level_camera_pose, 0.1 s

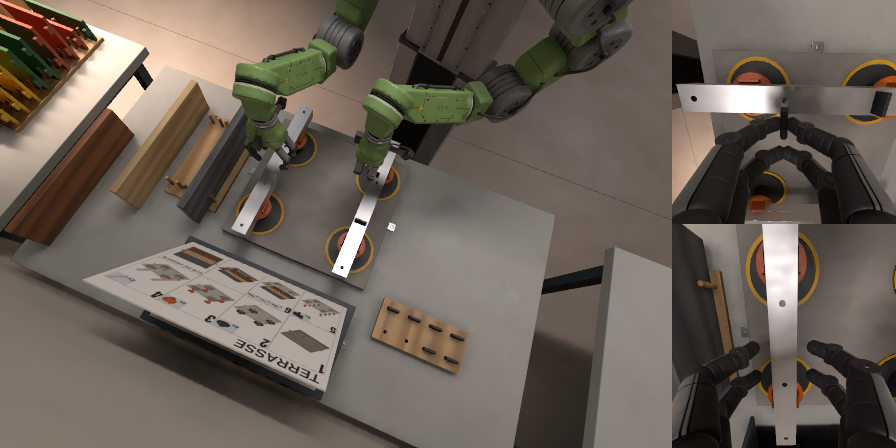R -124 740 448, 0 100 1, 93 0 -38, 52, tips 19 -34 146, 18 34 147, -18 34 146, -18 -34 146. L 127 736 415, 0 100 0, -39 0 -92, 2, tips 18 8 146, 18 -9 147, -18 -5 145, -18 5 145. Base. Camera 1691, 5 94 33, 100 -6 0
R469685362500600501593500462052t500500500i500500500m500500500r500500500 L532684354500600500461500408002t500500500i500500500m500500500r500500500 B500500500

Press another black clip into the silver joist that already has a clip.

Rr500499500 L534686353500600502461501408000t500474484i500538474m500532477r500468478
